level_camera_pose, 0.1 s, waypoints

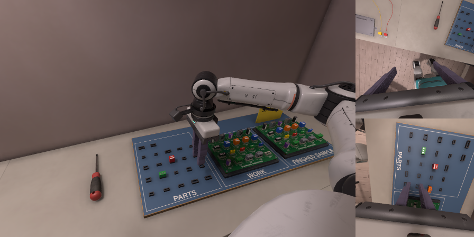R 70 439 410, 0 100 0, -31 0 95, 30. L -285 132 31, 0 100 0, 74 0 67, 128. Base. Head -42 34. Camera 526, 0 57 82, 100 0 0
R518610352500600500469500595030 L429533258500600500574500567128 B500500500 E500500

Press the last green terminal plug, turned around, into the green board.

R495614348500600500469500595030
